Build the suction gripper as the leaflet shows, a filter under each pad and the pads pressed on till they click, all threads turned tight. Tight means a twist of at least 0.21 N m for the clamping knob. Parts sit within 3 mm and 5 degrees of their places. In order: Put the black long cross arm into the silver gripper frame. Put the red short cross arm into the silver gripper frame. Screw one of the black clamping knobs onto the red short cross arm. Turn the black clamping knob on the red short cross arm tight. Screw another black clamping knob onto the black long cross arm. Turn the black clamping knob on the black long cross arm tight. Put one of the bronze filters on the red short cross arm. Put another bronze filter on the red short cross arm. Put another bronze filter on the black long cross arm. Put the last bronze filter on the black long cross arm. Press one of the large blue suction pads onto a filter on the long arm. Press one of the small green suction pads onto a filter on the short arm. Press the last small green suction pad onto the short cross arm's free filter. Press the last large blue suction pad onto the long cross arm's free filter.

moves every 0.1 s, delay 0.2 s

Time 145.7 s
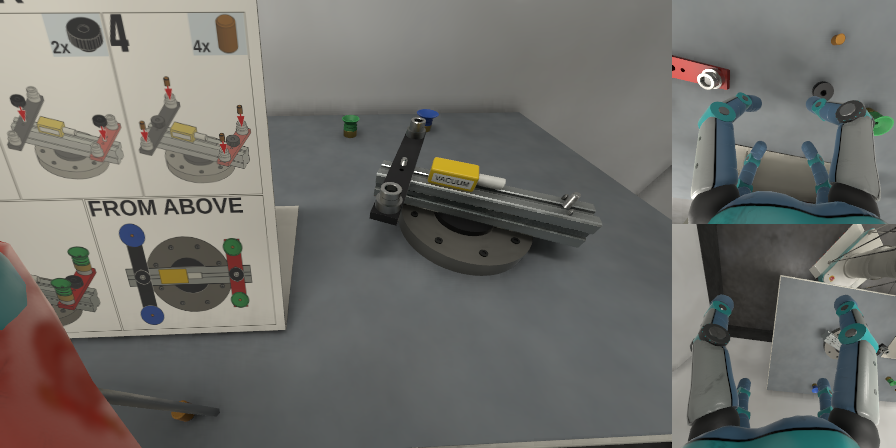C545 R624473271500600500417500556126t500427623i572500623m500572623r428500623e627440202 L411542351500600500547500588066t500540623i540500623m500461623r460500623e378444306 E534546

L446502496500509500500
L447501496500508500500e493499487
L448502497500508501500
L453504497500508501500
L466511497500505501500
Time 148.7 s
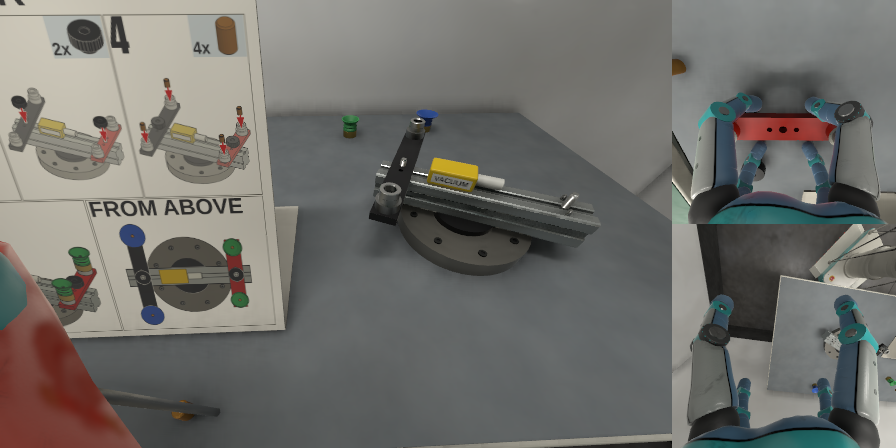C545 R624473271500600500417500556126t500427623i572500623m500572623r428500623e627440202 L372561352500600500566500575062t500536623i538500623m500461623r460500623e379449309 E534546

Lt500499499i497500499m500513499r513500499
Lt500492497i489500496m500514496r511500496
Lt500483493i478500490m500525490r522500491
Lt500477490i470500484m500534484r529500485
Lm500528487
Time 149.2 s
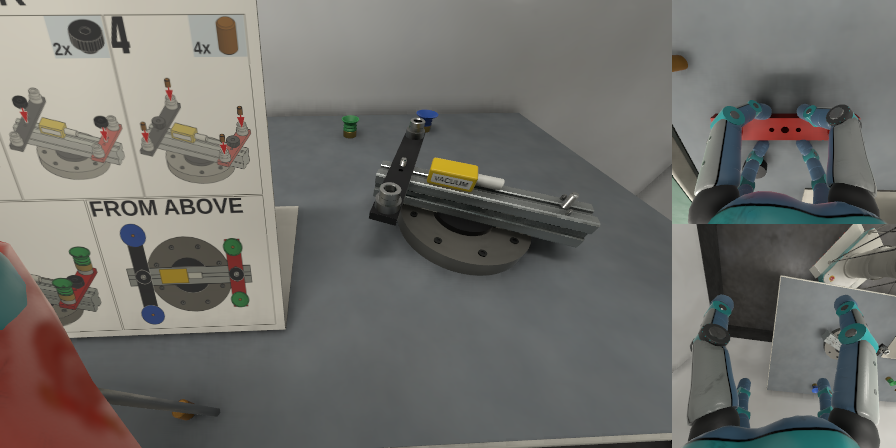C545 R624473271500600500417500556126t500427623i572500623m500572623r428500623e627440202 L371561351499600499566501575043t500525622i524500622m500469622r471500622e379449309 E534546

Lt500481491i475500486m500527488
Lr526500488
hold
hold
L504489501
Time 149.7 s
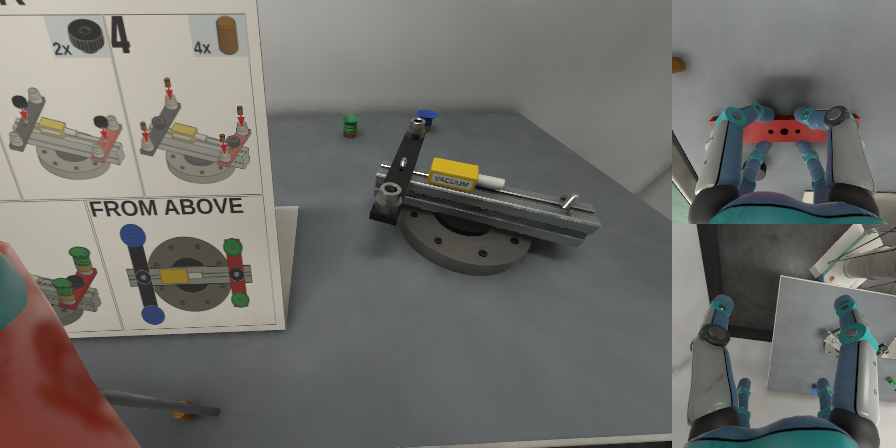C545 R624473271500600500417500556126t500427623i572500623m500572623r428500623e627440202 L372561351500600500566500575041t500524622i523500621m500470622r472500622e379449309 E534546

L509477500
L524473498500497500500r527500487
L540475496500495500500
L550481497500494500500
L553487497500494500500
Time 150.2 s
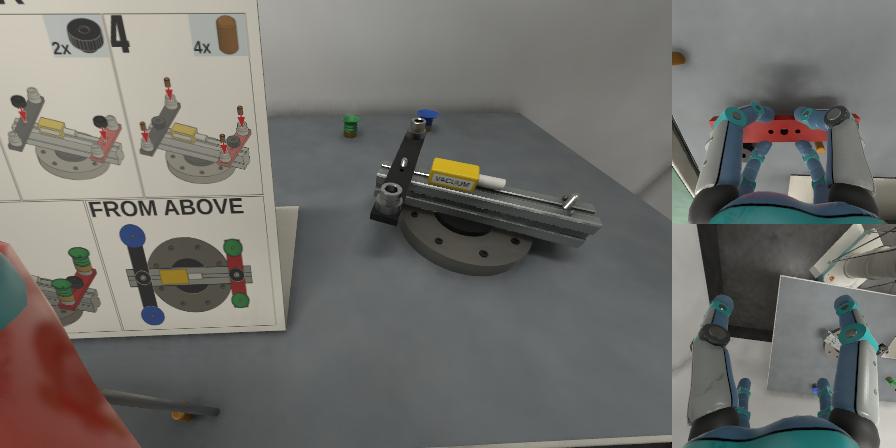C545 R624473271500600500417500556126t500427623i572500623m500572623r428500623e627440202 L382552351500600500563500578040t500524622i523500621m500470622r472500622e376445302 E534546

L554490496500493499500m499527488
L554490496500493499500m499527488r527501487
L554489496500493499500i475501486m498527488r527501487
L555489496500494500500t500481490i475501486m498527488r527501487
L555489496500494500500i475501486m498527488r527501487
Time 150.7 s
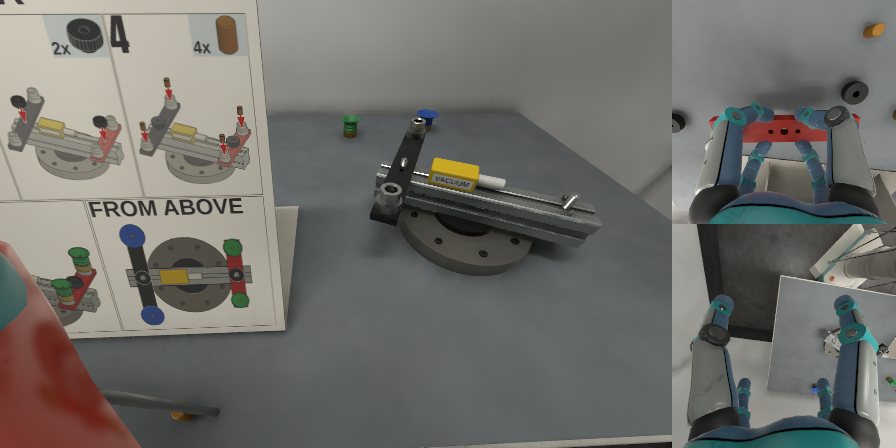C545 R624473271500600500417500556126t500427623i572500623m500572623r428500623e627440202 L411546349500600500553500584040t500524622i523500621m500470622r472500622e378445305 E534546

L554490496500493499500i475501486m498527488r527501487
L553490496500493499500i475501486m498527488r527501487
L553489495499494500500i475501486m498527488r527501487
L554489496500494500500i475501486m498527488r527501487
L555489496500493500500i475501486m498527488r527501487e532502527
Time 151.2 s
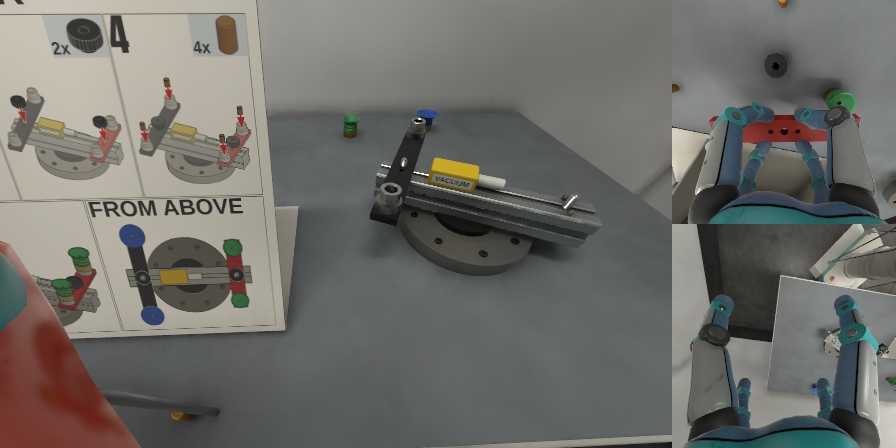C545 R624473272500600500417500556126t500427623i572500623m500572623r428500623e627440202 L437542347500600500544500590040t500524622i523500621m500470622r472500622e385447314 E534546

L554489496500493499500i475501486m498527488r527501487e536501526
L554489496500494499500i475501486m497527489r527501487
L553490495500494500500i475501486m497526489r527501487
L553489496500494500500i475501486m497526488r527501487
L554489496500494500500i475501486m497527488r527501487
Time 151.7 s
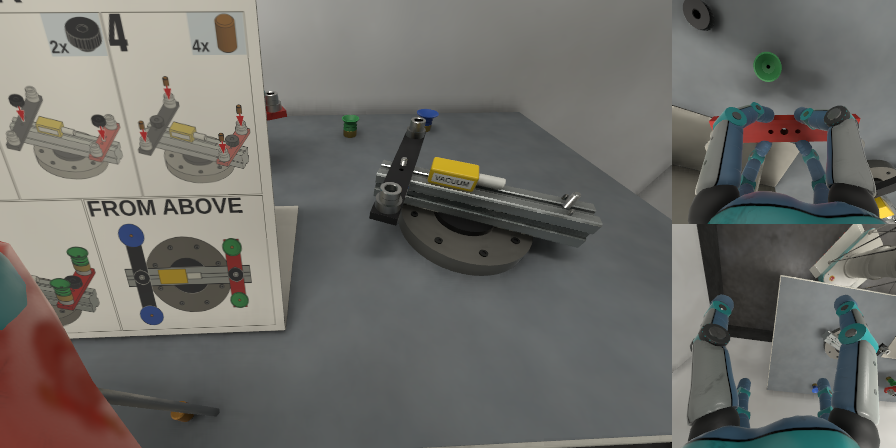C545 R624473271500600500417500556126t500427623i572500623m500572623r428500623e627440202 L469537345500600500532500595040t500524622i523500621m500470622r472500622e406449330 E534546

L554489495500493499500i475501486m497527488r527501487
L553490493500493499500i475501486m497527488r527501487e548501512
L552491490500493500500i475501486m497527488r527501487e549500509
L552491487500492500500i475501486m497526488r527501487e549500505
L552493484500491499500i475501486m497526488r527501487
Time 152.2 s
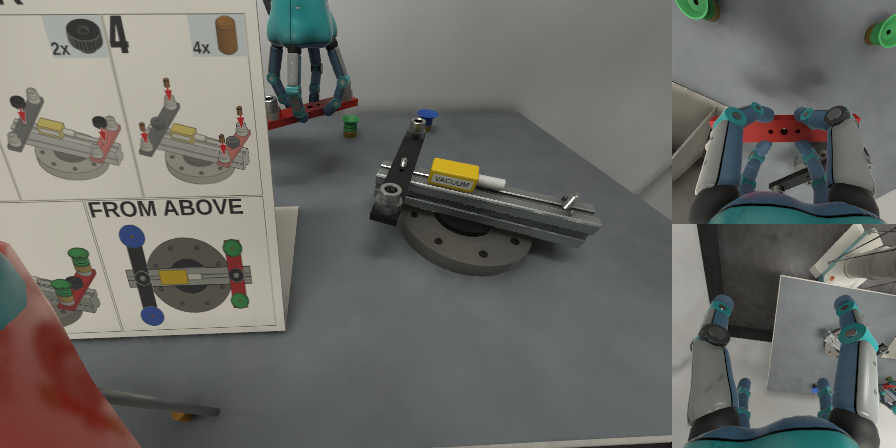C545 R624473272500600500417500556126t500427623i572500623m500572623r428500623e627440202 L495533342500600500521500598040t500524622i523500621m500470622r472500622e426450337 E534546

L551493481500491499500i475501486m497526488r527501487
L549494478500491499500i475501486m496526488r527501487
L547496474500490500500i475501486m496526488r527501487
L547497471500489500500i475501487m496526489r527502487
L547498470500489499500i475502487m496526489r528502487
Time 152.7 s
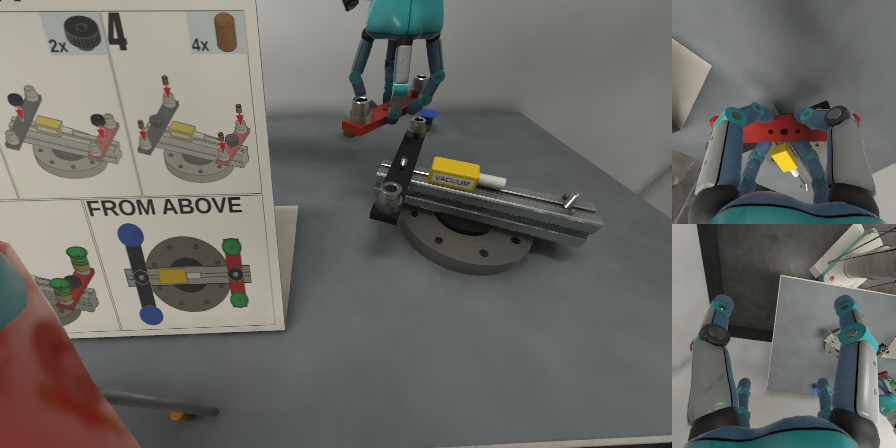C545 R624473271500600500417500556126t500427623i572500623m500572623r428500623e627440202 L523530333500600500505500600040t500524622i523500621m500470622r472500622e452451338 E534546

L546498470500489499500i475502487m496526489r528502487
L544498469500489500500i475502487m496526489r528502487
L545497469500489500500i475502487m496526489r527502487
L546497469501488499500i475502487m496526489r527502487
L545498470500488499500i475502487m496526489r527502487
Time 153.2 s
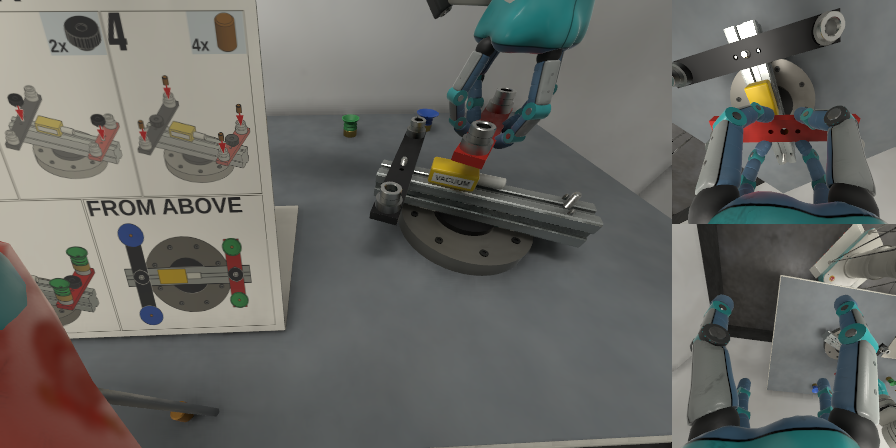C545 R624473271500600500417500556126t500427623i572500623m500572623r428500623e627440202 L550530315500600500482500598040t500524622i523500621m500470622r472500622e482455327 E534546

L544499470500489500500i475502487m496526489r528502487
L541501472500490500500i475502487m496526489r527502487
L528508480500493499500t499480490i475502487m496526489r527502487
L515514489i475502487m496526489r527502487
L504510497501499499500i476502487m496526489r527502487
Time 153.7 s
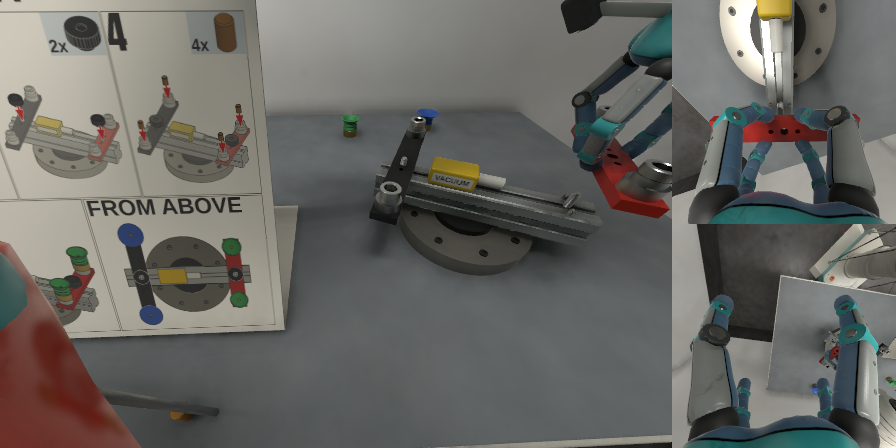C545 R624473271500600500417500556126t500427623i572500623m500572623r428500623e626440202 L572532301500600500463500593040t500524622i523500621m500470622r472500622e502460309 E534546

L500502499i476502487m496526489r527502487
L500498499500500500500i476502487m496526489r527502487
Li476502487m495526489r527502487
Li476502487m495526489r527502487
L499498500i476502487m495526489r527502487
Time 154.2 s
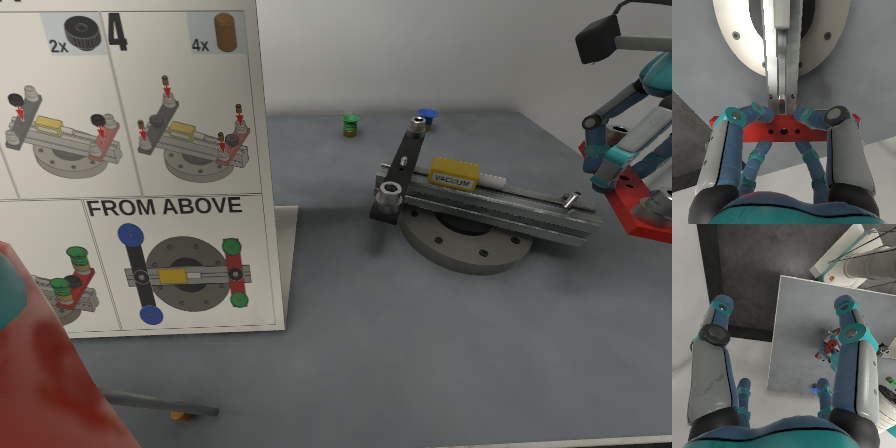C545 R624473271500600500417500556126t500427623i572500623m500572623r428500623e627440202 L573535300500600500463500593040t500524622i523500621m500470622r472500622e503463307 E534546

Li476502487m495526489r527502487
Li476502487m495526489r527502487
L499498499i476502487m495526489r527502487
Li476502487m495526489r527502487
L496498500i476502487m495526489r527502487
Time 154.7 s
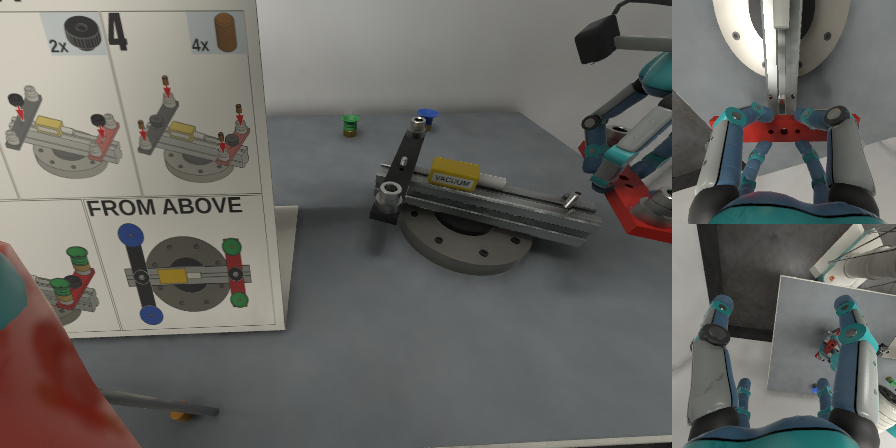C545 R624473271500600500417500556126t500427623i572500623m500572623r428500623e627440202 L573535300500600500463500593040t500524622i523500621m500470622r472500622e503463307 E534546

L490499502500501501500i476502487m495526489r527502487
L487501504i476502487m495526489r527502487
L487502504500501500500t499480489i476502487m495525489r527502487
L490502502500501500500t499480489i476502487m495525489r527502487
L495503500t499480489i476502487m495525489r527502487
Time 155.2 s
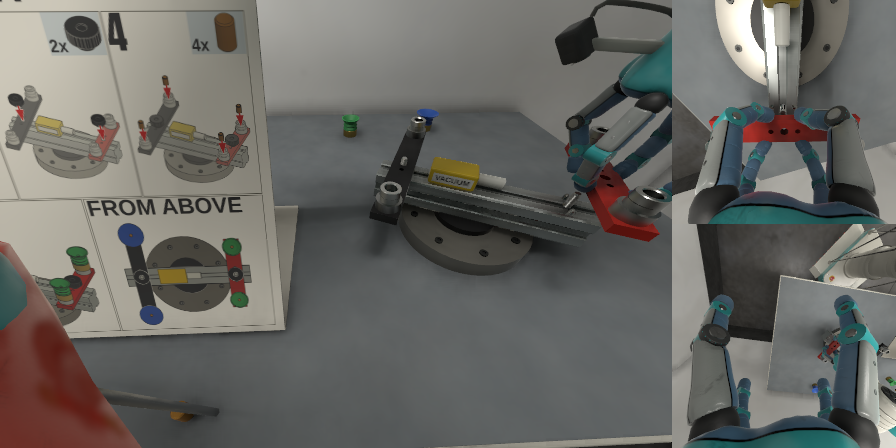C545 R624473271500600500417500556126t500427623i572500623m500572623r428500623e627440202 L569536301499600500464500593040t500524622i523500621m500470622r472500622e501462310 E534546

L499504499i476502488m495525490r526502488
L500504499i477502488m495525490r526502488
L499504500i477502488m495525490r526502488
L499505500i477502488m495525490r526502488
L499504499i477502488m494525490r526502488
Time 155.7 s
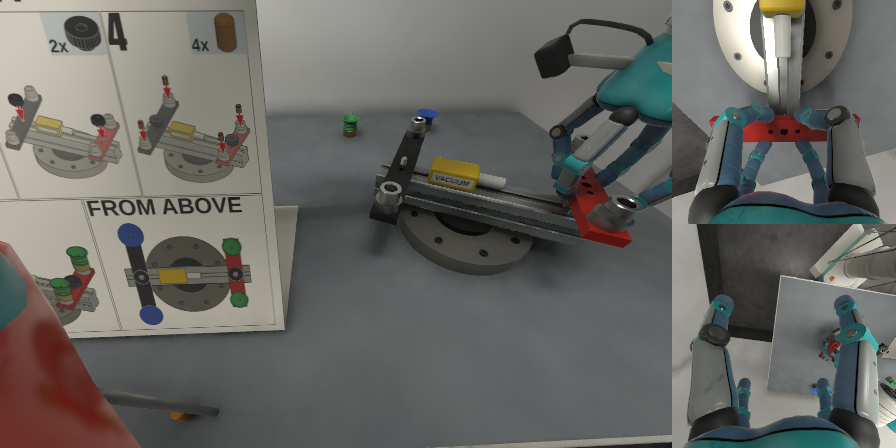C545 R624473271500600500417500556126t500427623i572500623m500572623r428500623e627440202 L568539302499600500464500593040t500524621i523500621m500470622r472500622e499463312 E534546

Li477502488m494525489r526502488
Li477502488m494525489r526502488
Li477502488m494525489r526502488
Lt499480489i477502488m494525489r526502487
L500498499t499480489i477502488m494525489r526502487
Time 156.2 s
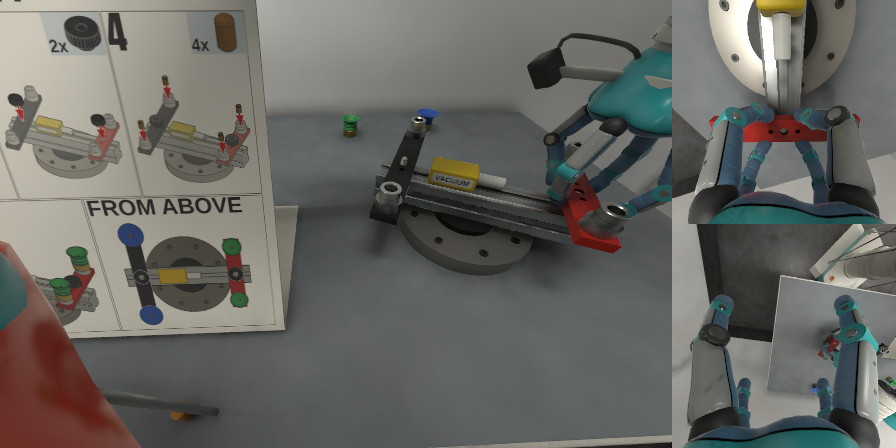C545 R624473271500600500417500556126t500427623i572500623m500572623r428500623e627440202 L568540302499600500464500593040t500524621i523500621m500470622r472500622e500464312 E534546

Lt499480489i477502488m494525489r526502488
L500500499t499480489i477502488m494525489r526502488
L499502499t499480489i477502488m494525489r526502488
L499504499t499480489i477502488m494525489r526502487
L499504499t499480489i477502488m494525489r526502487
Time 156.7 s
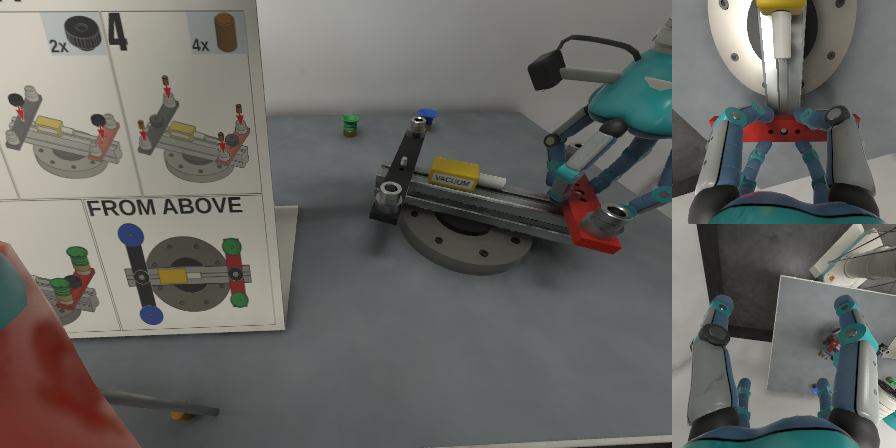C545 R624473271500600500417500556126t500427623i572500623m500572623r428500623e627440202 L568541302499600500464500593040t500524621i523500621m500470622r472500622e500465312 E534546

L500504499t499480489i477502488m494525489r526502488
L500503500t499480489i477502488m494525489r526502488
Lt499480489i477502488m494525489r526502487
Lt499480489i478502488m494525489r527502487
Lt499480489i478502488m494525489r527502487
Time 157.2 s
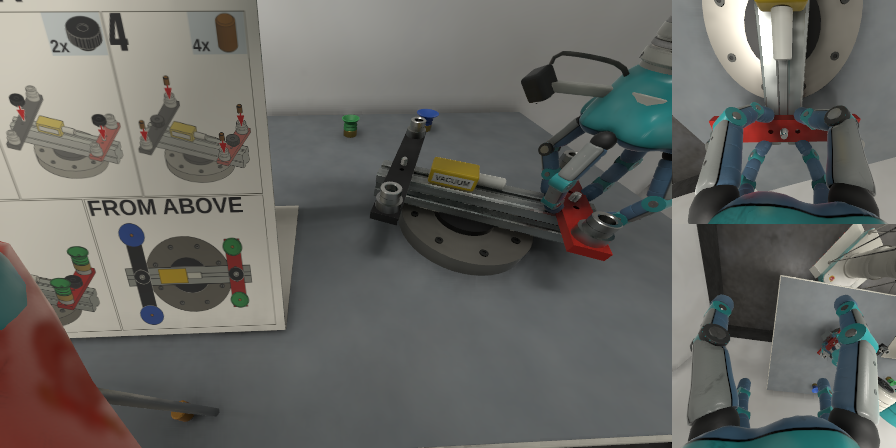C545 R624473271500600500417500556126t500427623i572500623m500572623r428500623e627440202 L568543302500600500464500593040t500524621i523500621m500470622r472500622e500466311 E534546

Li478502489m493525490r527502488
Lt499485493i483502492m495519493r520502492
Lt500495498i494501498m498507498r507501498
Lt500501500i501500500m500499500r499500500
L499501499t500502500i502500500m500498500r498500500
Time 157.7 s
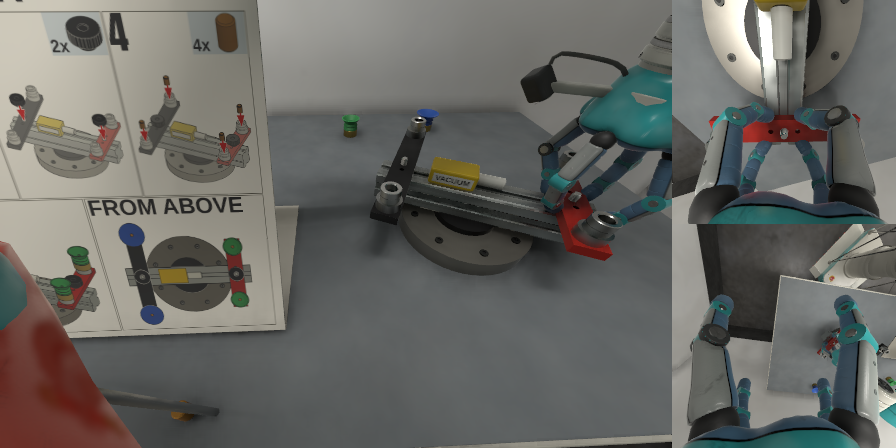C545 R624473271500600500417500556126t500427623i572500623m500572623r428500623e627440202 L568543302500600500464500593042t500525622i524500622m500470622r471500622e500466311 E534546

Lt500502500i503500500m500497500r497500500
Lt500503500i504500500m500496500r496500500
L499501500t500509501i510500501m500492501r492500501
Lt500511501i512500501m500491501r491500501
Lt500512502i513500502m500494502r490500502
Lt500505501i513500502m500500501r496500501
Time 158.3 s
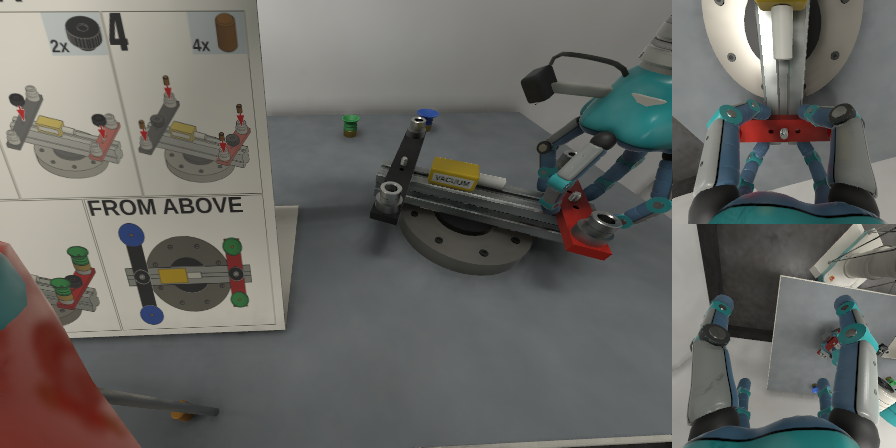C545 R624473271500600500417500556126t500427623i572500623m500572623r428500623e627440202 L568543302500600500464500593057t500533622i530500621m500463622r465500622e500466311 E534546

Lt500500501i512500502r501500500
Lt500498500i511500502m500503500r503500500
Li503500501r503500500
Li496500500
Li494500500
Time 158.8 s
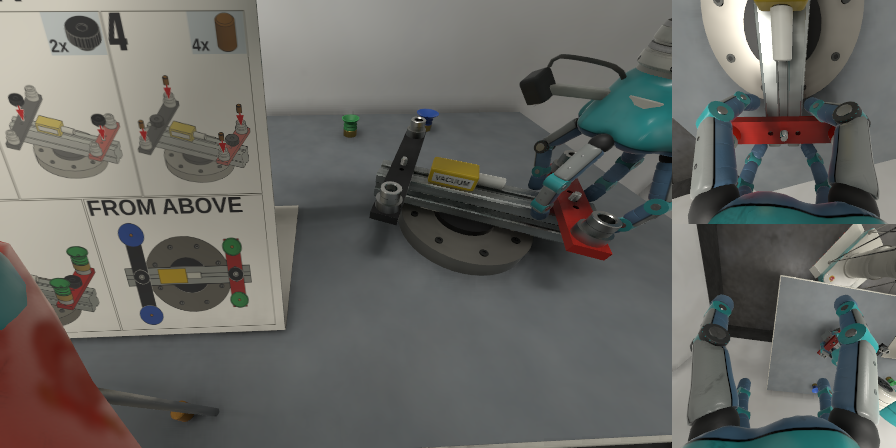C545 R624473271500600500417500556126t500427623i572500623m500572623r428500623e627440202 L568544302499600500464500593061t500537623i543500623m500463623r462500623e500467311 E534546

hold
hold
hold
L499498499
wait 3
L499487499
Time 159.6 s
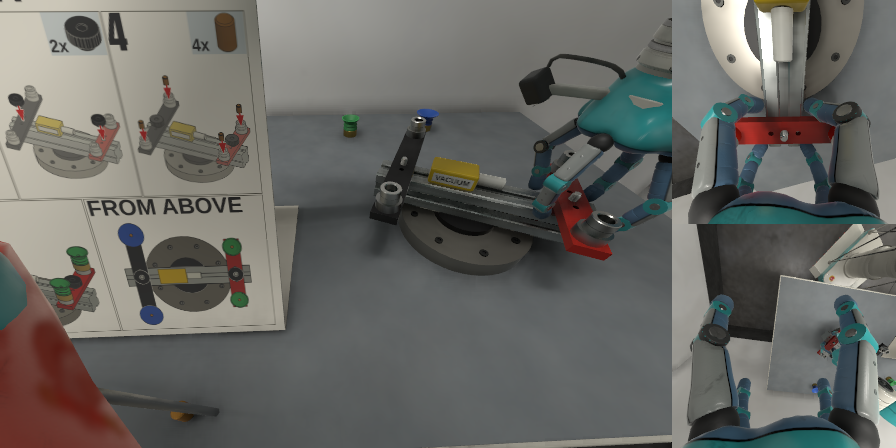C545 R624473271500600500417500556126t500427623i572500623m500572623r428500623e627440202 L568544302499600500464500593061t500537623i537500623m500463623r463500623e500466311 E534546

L499473499
L497459501
L492452503t500496500i495500500m500505500r504500500
L480457511500498500500t500495500r505500500
L468469519500496500500t500495500i494500500m500506500r505500500
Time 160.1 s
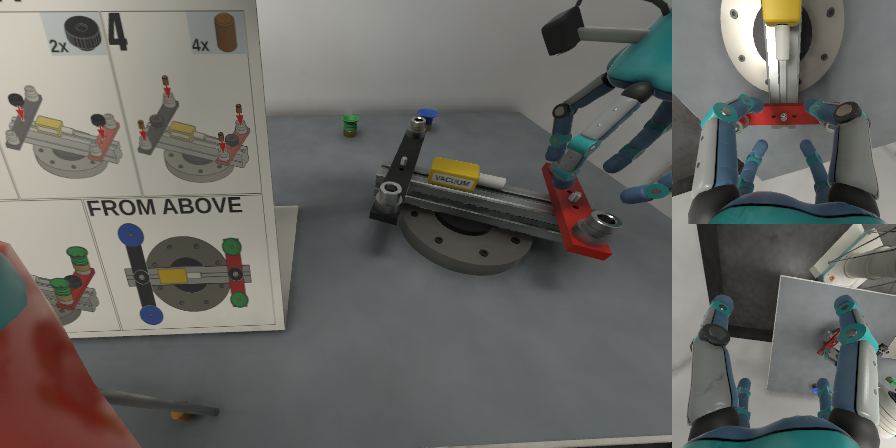C545 R624473271500600500417500556126t500427623i572500623m500572623r428500623e627440202 L566529302500600500464500593060t500537623i537500624m500463623r464500623e497457314 E534546

L459487525499495500500t500497499i496500499m500504499r504500499
L454502527499495500500t500490497i486500496m500514496r514500496e459491528
L454512527500495500500t500497499i495500499m500505499r504500499
L454514527500495500500t500493498i489500497m500511497r510500497
L453515527500495501500t500504502i506500502m500494502r494500502
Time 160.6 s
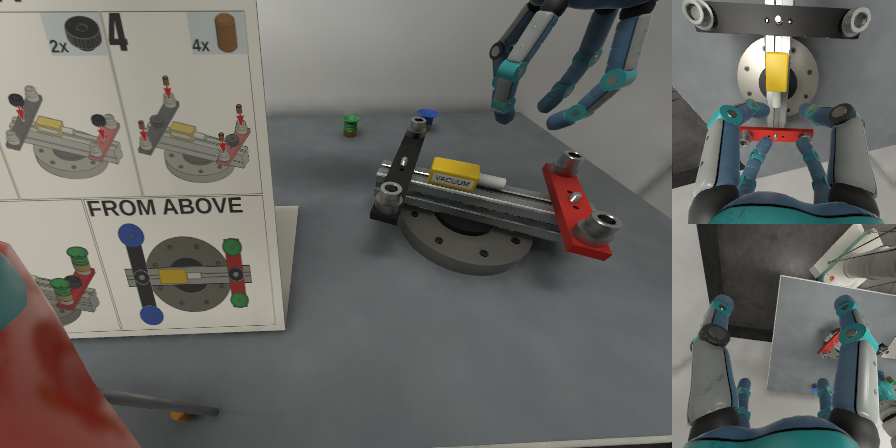C545 R624473272500600500417500556126t500427623i572500623m500572623r428500623e627440202 L545524315500600500456500590038t500527621i525500621m500475621r475500621e477449329 E534546

L454514527500495501500
L455514527500495500500
L454514527500495500500
L453513526500495500500
L452512525500494500500
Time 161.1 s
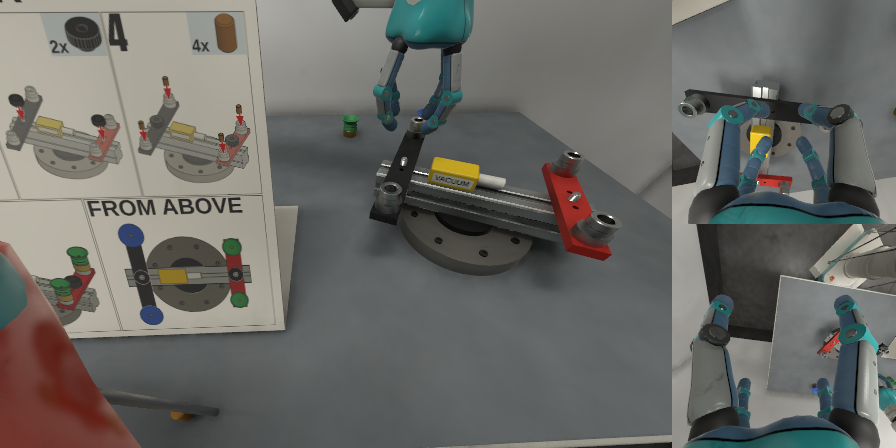C545 R624473271500600500417500556126t500427623i572500623m500572623r428500623e627440202 L523532329500600500449500586046t500530623i530500623m500470623r470500623e459450336 E534546

L451511523501494500500e457500502
L449510521501495500500e458498499
L448508519500495500500
L448506517500495500500
L447505515500494501500
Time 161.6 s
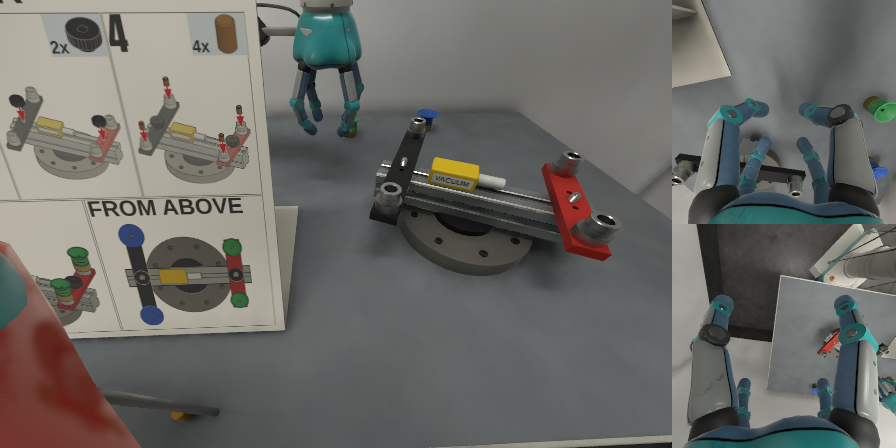C545 R624473271500600500417500556126t500427623i572500623m500572623r428500623e627440202 L494539343500600500440500580047t500530623i531500623m500470623r469500623e430451338 E534546

L447504514500494500500
L446503512500495500500
L445503511500495500500
L446503512500495500500e465495482
L446502512500495500500e469494481
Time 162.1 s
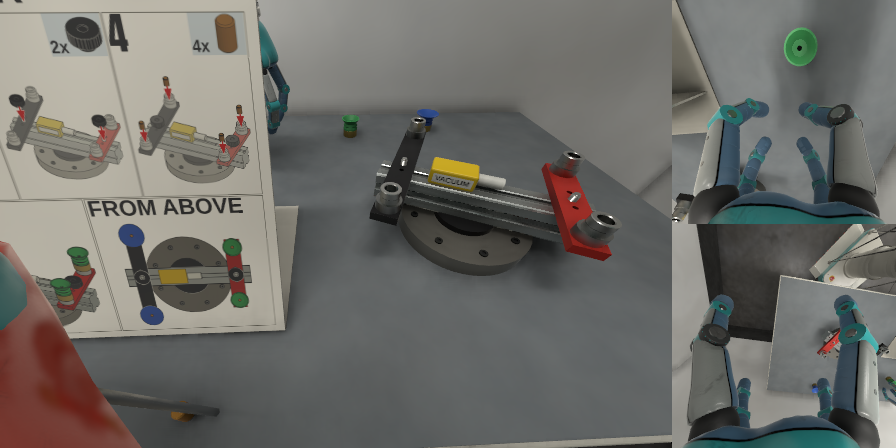C545 R624473271500600500417500556126t500427623i572500623m500572623r428500623e627440202 L465542351500600500432500573047t500530623i531500623m500470623r469500623e406450331 E534546

L447502512500494501500
L446503512500494501500
L447503512500495500500
L450505511500495500500
L465511507
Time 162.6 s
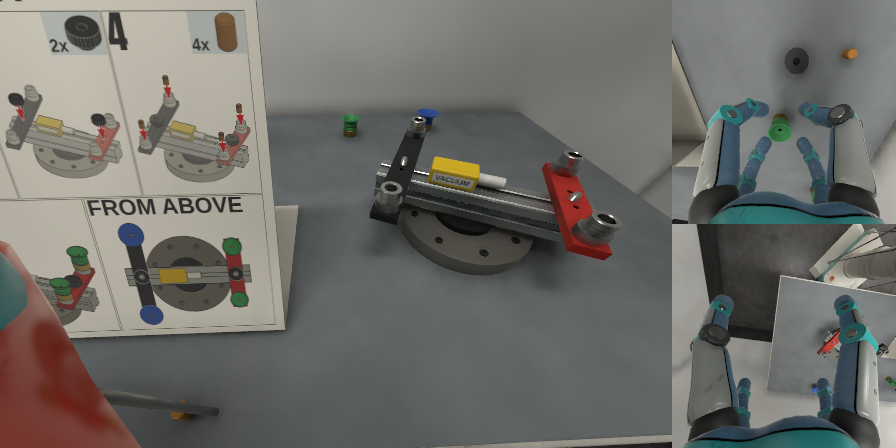C545 R624472271500600500417500556126t500427623i572500623m500572623r428500623e627440202 L437544358500600500425500566047t500530623i531500623m500470623r469500623e391448320 E534546

L482516504501498500500
L494511501
L498503500
hold
hold
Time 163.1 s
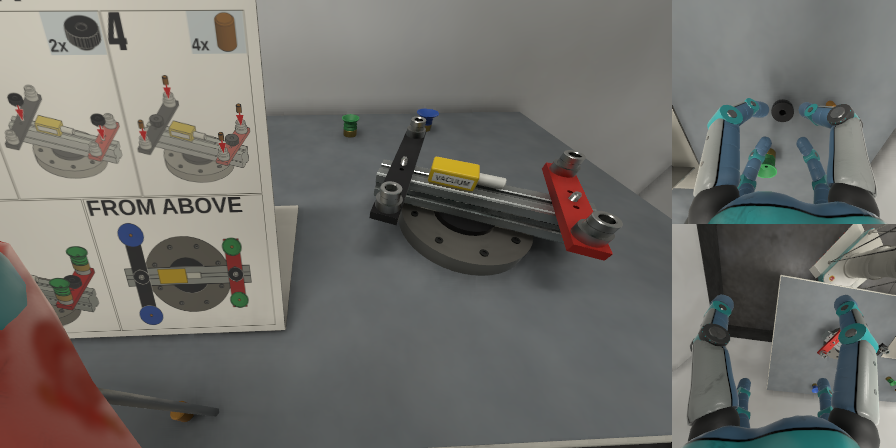C545 R624473272500600500417500556126t500427623i572500623m500572623r428500623e627440202 L427549360500600500422500563047t500530623i531500623m500470623r469500623e388449319 E534546

hold
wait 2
L500507499
L500515499
L500518499
L500517499
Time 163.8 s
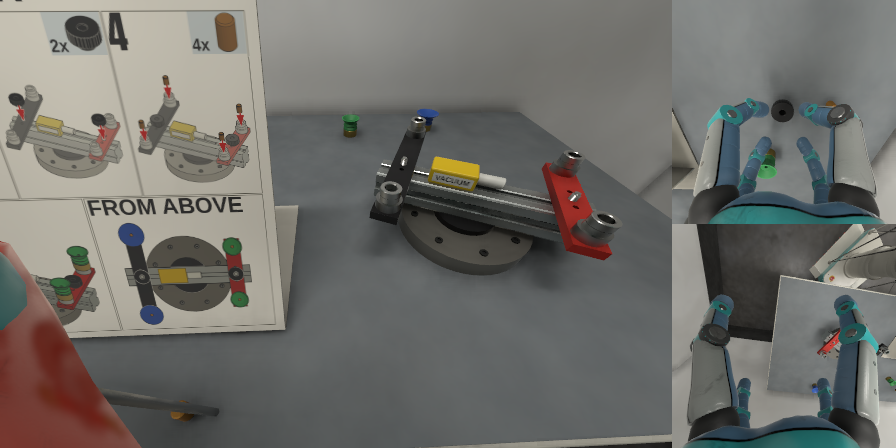C545 R624472271500600500417500556126t500427623i572500623m500572623r428500623e627440202 L427551360500600500422500563047t500530623i531500623m500470623r469500623e390451320 E534546

L499513499
L499509499
L500504500500500500500
hold
hold
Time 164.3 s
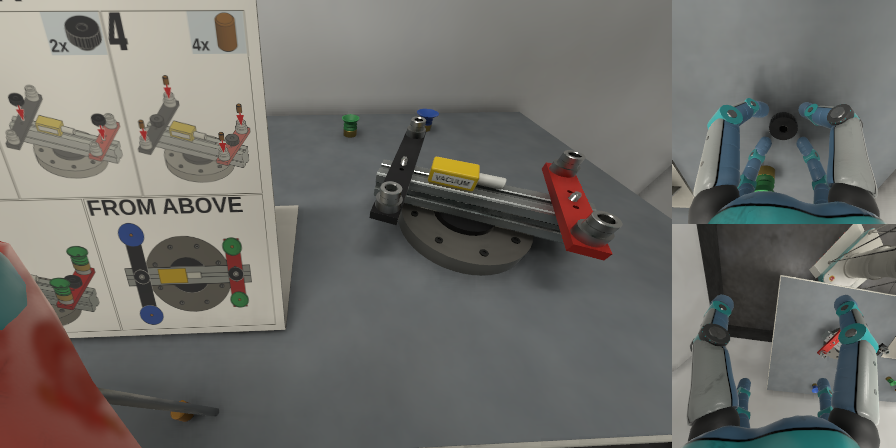C545 R624472271500600500417500556126t500427623i572500623m500572623r428500623e627440202 L427559360500600500422500563047t500530623i531500623m500470623r469500623e392454323 E534546

Lt500495500i495500500m500504500r504500500
Lt500487500i488500500m500512500r511500500
Li488500500m500512500r512500500
Lt500494500i494500500m500506500r510500500
Li495500500m500503500r505500500
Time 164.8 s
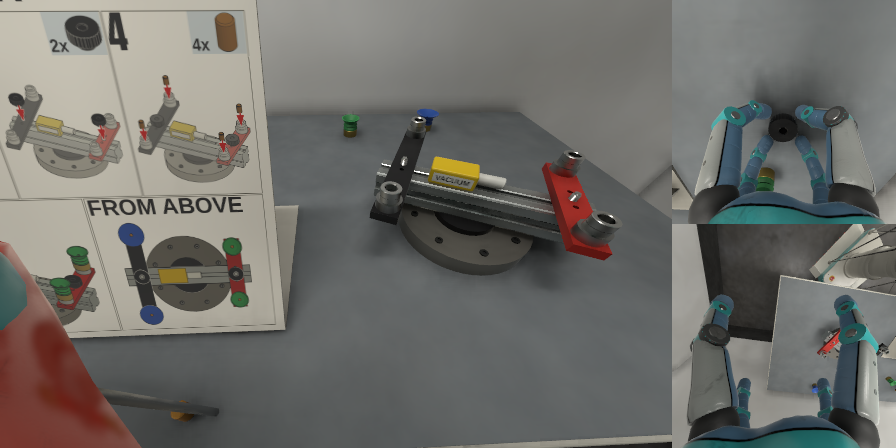C545 R624473271500600500417500556126t500427623i572500623m500572623r428500623e627440202 L427559360500600500422500563035t500523624i525500624m500475624r474500623e392454323 E534546

Lt500494498i493500497m500508497r504500498
L499499499t500488494i484500492m500517492r513500493
Lt500487494i483500492m500518492r514500493
Lt500489495i485500493m500515493r512500494
Lm500516493
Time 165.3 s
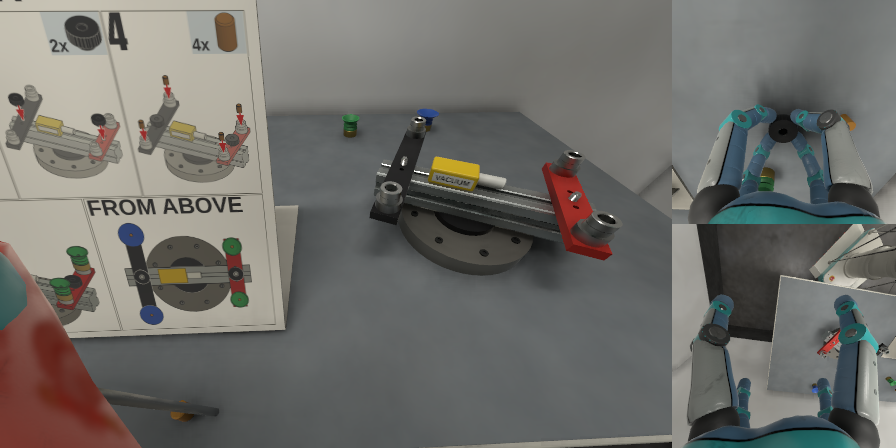C545 R624473271500600500417500556126t500427623i572500623m500572623r428500623e627440202 L427559360500600500422500563026t500519623i520500623m500479623r480500623e392454323 E534546

Lr513500494
Li485500493
hold
L500497500
L500487499
L502474499
L511464497
L523460494
L536468491499499500500e508489504
